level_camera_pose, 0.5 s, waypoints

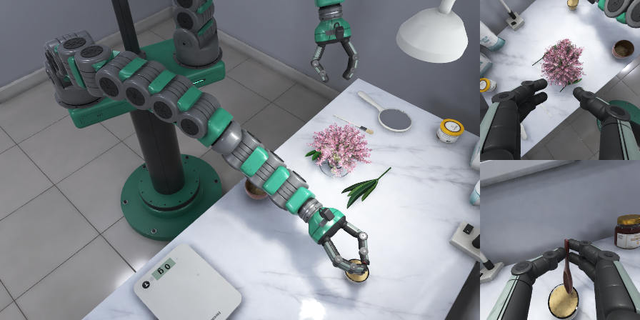R 275 769 347, 66 7 -75, -75 19 -64, 0, tips 0 2 140, 12 18 147, -12 18 147. L 261 627 820, 18 86 -47, -98 17 -7, 39, tips 0 29 145, 12 -27 147, -12 -27 147. Camera 891, 0 77 64, 100 0 0
R569692337566507425425519436000t500500500i500500500m500500500 L565657455518586453402517493039t500500500i500500500m500500500

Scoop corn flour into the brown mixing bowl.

R568700336563511423424527441000t500502499i500496499m500495498 L565657455517587453402517495040i500499500m500499500
